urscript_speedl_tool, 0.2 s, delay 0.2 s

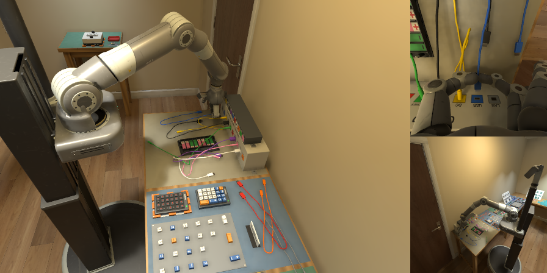R 101 851 1115, -1 100 4, -22 -4 98, 0, tips 0 -13 158, 30 118 163, 0 9 160, -30 118 163. Base. Camera 1716, 4 68 73, 100 -7 0

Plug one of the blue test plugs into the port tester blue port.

speedl(in_tool([-0.041, 0.001, -0.022, -0.08, -0.09, 0.04]), a=5)
rq_move(255)
set_thumb([0.000, 0.000, 0.000])
set_index([0.000, 0.000, 0.000])
set_middle([0.000, 0.000, 0.000])
set_ring([0.000, 0.000, 0.000])
set_base([0.000, 0.000, 0.00])
